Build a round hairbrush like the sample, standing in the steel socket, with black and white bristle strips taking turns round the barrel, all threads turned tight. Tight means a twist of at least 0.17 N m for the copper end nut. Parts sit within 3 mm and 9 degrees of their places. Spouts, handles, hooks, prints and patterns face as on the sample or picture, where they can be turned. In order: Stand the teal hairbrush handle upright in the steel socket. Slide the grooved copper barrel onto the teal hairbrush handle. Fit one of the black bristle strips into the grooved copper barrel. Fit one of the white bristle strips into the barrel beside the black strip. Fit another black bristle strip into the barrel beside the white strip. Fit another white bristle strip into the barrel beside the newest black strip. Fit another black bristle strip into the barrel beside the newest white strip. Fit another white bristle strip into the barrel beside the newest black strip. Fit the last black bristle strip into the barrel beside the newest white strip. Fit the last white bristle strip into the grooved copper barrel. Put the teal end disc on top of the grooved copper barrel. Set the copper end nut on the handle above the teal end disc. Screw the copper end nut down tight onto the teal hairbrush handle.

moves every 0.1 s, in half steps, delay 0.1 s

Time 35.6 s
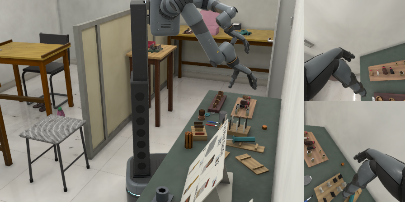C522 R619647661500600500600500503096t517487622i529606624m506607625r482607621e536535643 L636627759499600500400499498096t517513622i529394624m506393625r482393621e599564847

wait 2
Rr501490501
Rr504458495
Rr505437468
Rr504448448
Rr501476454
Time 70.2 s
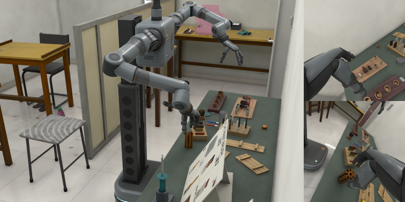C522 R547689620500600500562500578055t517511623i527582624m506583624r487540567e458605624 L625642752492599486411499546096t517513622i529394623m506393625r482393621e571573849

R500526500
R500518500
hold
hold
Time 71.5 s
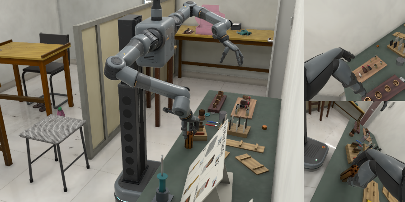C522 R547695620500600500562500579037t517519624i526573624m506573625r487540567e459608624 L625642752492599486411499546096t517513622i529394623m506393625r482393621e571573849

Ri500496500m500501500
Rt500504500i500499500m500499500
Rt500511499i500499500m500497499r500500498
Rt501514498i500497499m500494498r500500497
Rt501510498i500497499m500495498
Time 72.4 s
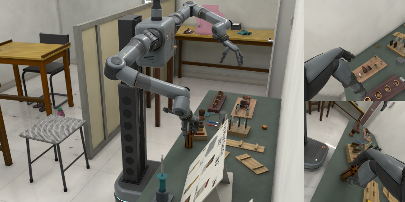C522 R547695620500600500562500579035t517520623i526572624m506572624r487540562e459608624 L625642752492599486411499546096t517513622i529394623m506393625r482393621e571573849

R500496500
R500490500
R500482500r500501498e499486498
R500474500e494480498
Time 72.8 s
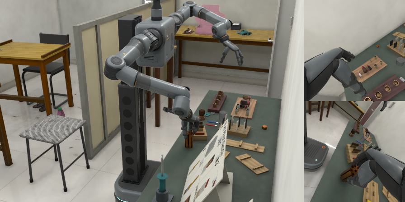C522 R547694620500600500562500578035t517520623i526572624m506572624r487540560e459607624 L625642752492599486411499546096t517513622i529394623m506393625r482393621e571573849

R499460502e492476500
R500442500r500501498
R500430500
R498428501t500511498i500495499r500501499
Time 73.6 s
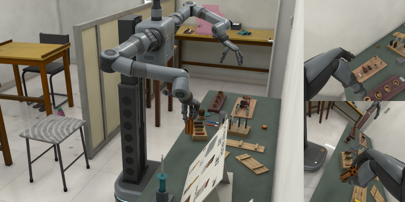C522 R546672620500600500562500578034t517521623i526571624m506572624r486542557e454600626 L625642752492599486411499546096t517513622i529394623m506393625r482393621e571574849

hold
hold
hold
R509494492498504501500e508492494
R520490481495508503500e517482486
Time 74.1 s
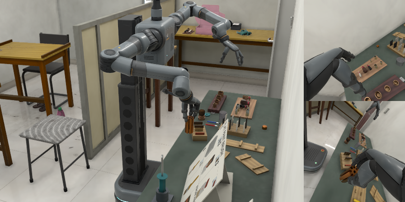C522 R547671620500600500562500578034t517521623i526571624m506572625r486542557e454599625 L625642752492599486411499546096t517513622i529394623m506393625r482393621e571573849

R537484467490514505500
R551478455485520508500
R559470445483526509500
R558464438484530510500
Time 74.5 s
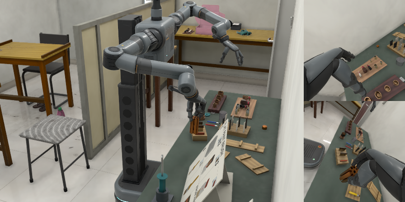C522 R555667611494599492571510569034t517521623i526571624m506572625r486542557e463592620 L625642752492599486411499546096t517513622i529394623m506393625r482393621e571574849

R555458437484532510500e559442476
R549456435484532510500
R538450436489532509500
R530444436491532508500
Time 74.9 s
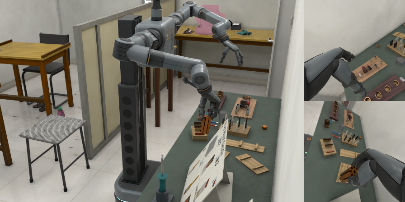C522 R566658597482597483584523548034t517521623i526571624m506572625r486542557e475580615 L625642752492599486411499546096t517513622i529394623m506393625r482393621e571574849

R515440436492532506500
R503440440493532504500
R492446450495528503500
R484454457498522501500
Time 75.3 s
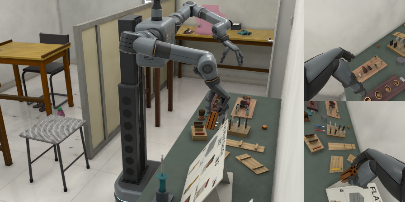C522 R569646584475595484592529527034t517521623i526571624m506572625r486542557e479576615 L625642752492599486411499546096t517513622i529394623m506393625r482393621e571574849

R472448454499524498500
R458440445499530498500
R444440443497534495500e465534506
R436442441496534493500e462534509
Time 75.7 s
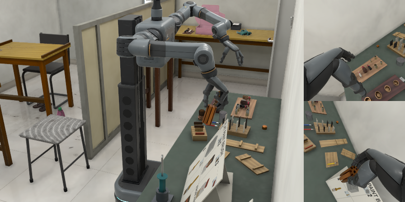C522 R562633572473596488596528505034t517521623i526571624m506572625r486542557e472584616 L625642752492599486411499546096t517513622i529394623m506393625r482393621e571574849

R428450441496532493500e463532512
R427460438497532491500e464530514
R427470438495534490500e466528515
R429478439495534490500e471524514
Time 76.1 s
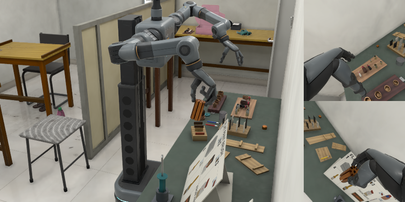C522 R546622559478597492596520479034t517521623i526571624m506572625r486542557e464591619 L625642752492599486411499546096t517513622i529394623m506393625r482393621e571573849

R429488437497534489500e478522512
R433494438497534489500e483516509
R436502437497534489500
R438510435497532489500
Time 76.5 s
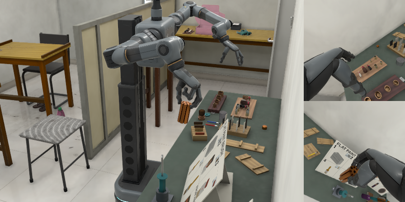C522 R531620545485599495588511454034t517521623i526571624m506572625r486542557e459595621 L625642752492599486411499546096t517513622i529394623m506393625r482393621e571573849

R439514433498534487500
R442518436500534487500
R444524437502534488500e502504499
R448528438502532488500e508502494
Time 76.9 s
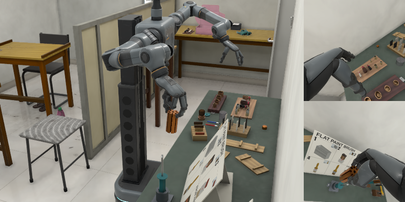C522 R519623532493600497576503435034t517521623i526571624m506572625r486542557e459597622 L625642752492599486411499546096t517513622i529394623m506393625r482393621e571573849

R456538447501528490500e507506496
R468548461500520492500e505508497
R486542479499510496500e502508499
R497530495e499512502
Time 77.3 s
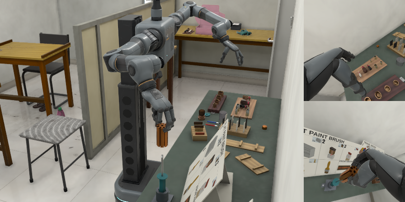C522 R509633520501600500560499420034t517521623i526571624m506572625r486542557e461599621 L625642752492599486411499546096t517513622i529394623m506393625r482393621e571574849

R502516501
R501504502
hold
hold
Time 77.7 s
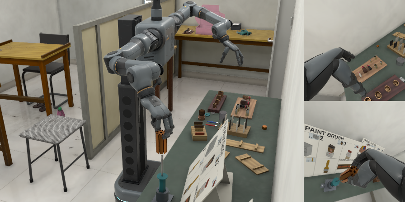C522 R509636520501600499560498420034t517521623i526571624m506572625r486542557e460600621 L625642752492599486411499546096t517513622i529394623m506393625r482393621e571573849

hold
R501508496
R503514497
R503514497498500501500
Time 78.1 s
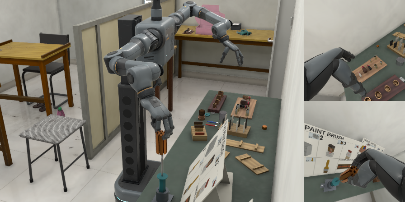C522 R509638519501600499560498420034t517521623i526571624m506572625r486542557e461600621 L625642752492599486411499546096t517513622i529394623m506393625r482393621e571573849

R500514500
R500512500
R500510500
R500506500
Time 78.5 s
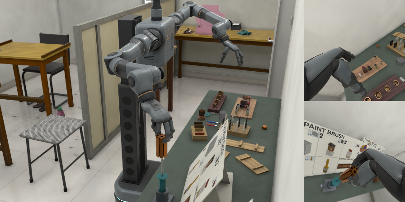C522 R510640519501600498560498420034t517521623i526571624m506572625r486542557e461601621 L625642752492599486411499546096t517513622i529394623m506393625r482393621e571573849

R499506502
hold
hold
R498500499
R498492499
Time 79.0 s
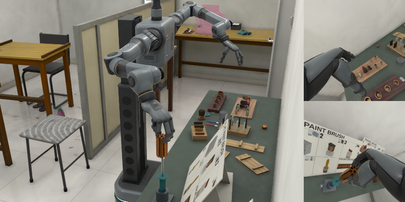C522 R510640519501600498560498420034t517521623i526571624m506572625r486542557e461602621 L625642752492599486411499546096t517513622i529394623m506393625r482393621e571573849

R500486500
R500484500
hold
R499496502
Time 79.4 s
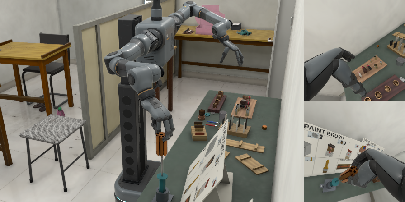C522 R509638519501600498560498420034t517521623i526571624m506572625r486542557e461601621 L625642752492599486411499546096t517513622i529394623m506393625r482393621e571573849

hold
hold
R502506501
R502510501
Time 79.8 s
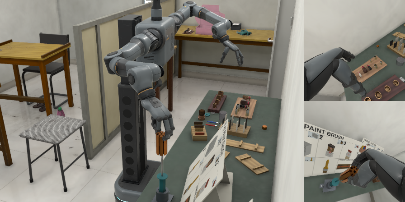C522 R510638519501600498560498420034t517521623i526571624m506572625r486542557e461601621 L625642752492599486411499546096t517513622i529394623m506393625r482393621e571573849

R502512501
R500512500
R500510500
R500510500
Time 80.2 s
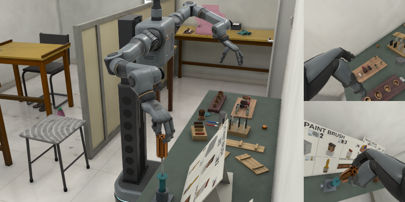C522 R510641519501600498560498420034t517521623i526571624m506572625r486542557e461602621 L625642752492599486411499546096t517513622i529394623m506393625r482393621e571573849

hold
hold
hold
R500508500500504500500
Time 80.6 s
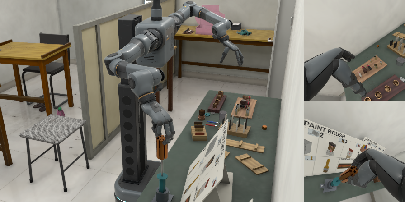C522 R510641519501600498560498420034t517521623i526571624m506572625r486542557e461602621 L625642752492599486411499546096t517513622i529394623m506393625r482393621e571573849

R500522500500508500500
R500536500500512500500
R500546500500514500500
R500554500500518500500e494510506
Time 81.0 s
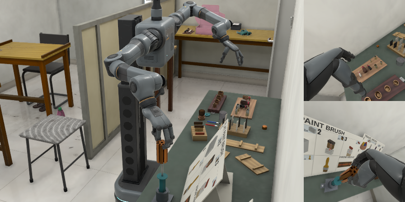C522 R510649519500600498553498415034t517521623i526571624m506572625r486542557e460605622 L625642752492599486411499546096t517513622i529394623m506393625r482393621e571573849

R500556500500518500500
R500552500500516500500
R502548501498516499500
R500536500498510499500
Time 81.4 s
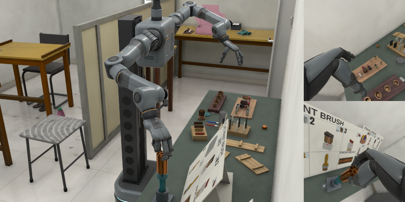C522 R510661519500600498541498409034t517521623i526571624m506572625r486542557e460608623 L625642752492599486411499546096t517513622i529394623m506393625r482393621e571574849

R500520500
R500508500
hold
hold
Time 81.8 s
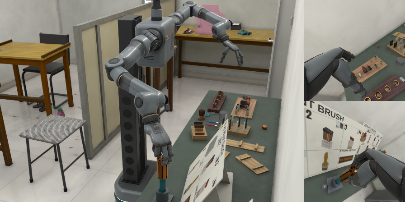C522 R510663519501600497540497409034t517521623i526571624m506572625r486542557e461609623 L625642752492599486411499546096t517513622i529394623m506393625r482393621e571574849

hold
Rt502510498i500495499m500493498
Rt501503500i500498500m500498500
Rt500499500i500501500m500501500
Rt499499500i500502500m500502500
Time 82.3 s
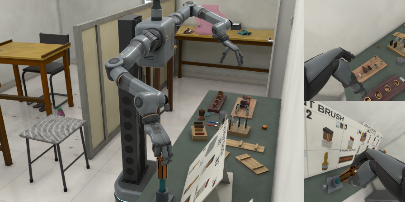C522 R510663519501600497540497409037t517520623i526572624m506573625r486542557e461609623 L625642752492599486411499546096t517513622i529394623m506393625r482393621e571574849

Rt499499500i500502500m500502500
Rt500498500i500502500m500502500
Rt500494500i501505500m500506500r500499502
Rt500491500i501509500m500509500r500499505
Ri501508500r500499505
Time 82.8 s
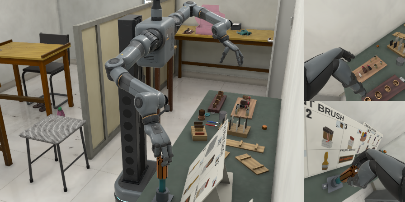C522 R510664519500600498540498409045t517516623i526576624m506578625r487542558e461609623 L625642752492599486411499546096t517513622i529394623m506393625r482393621e571574849

Rr500499506
Ri500502500r500499505
Ri500501500r500499504
hold
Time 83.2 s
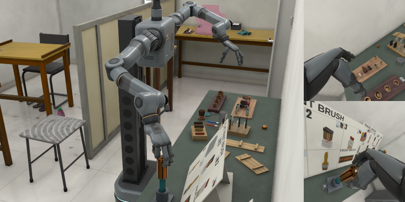C522 R510664519500600498540498409056t517510623i527583624m506584625r487541564e461609623 L625642752492599486411499546096t517513622i529394623m506393625r482393621e571574849

Rr500500501
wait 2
R500496500
R500486500
R500474500
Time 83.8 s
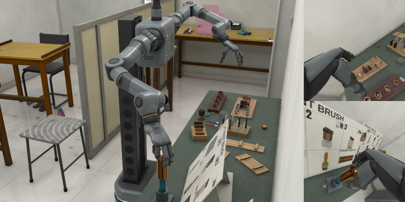C522 R510662519501600498540498409057t517510623i527583624m506584625r487540566e460609623 L625642752492599486411499546096t517513622i529394623m506393625r482393621e571574849

R499456502
R501442502
R500448500
R500466500
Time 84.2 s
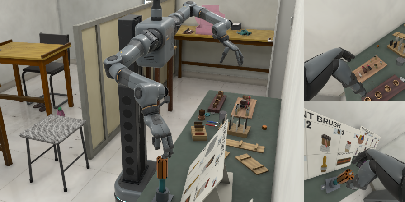C522 R510652519501600497540497409057t517510623i527583624m506584625r487540566e459606623 L625642752492599486411499546096t517513622i529394623m506393625r482393621e571574849

R500484500
hold
hold
hold
Ri500501500
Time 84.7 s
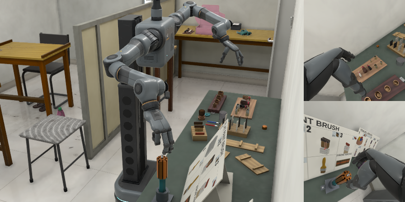C522 R510650519500600498540498409057t517510623i527583624m506584625r487540566e459605623 L625642752492599486411499546096t517513622i529394623m506393625r482393621e571574849

Rt500498501i500504501m500495498
Rt500491501i501511502m500482489
Rt500483500i501517500m500464469
Rt500481498i501517498m500467461
Rt500486497m500481464
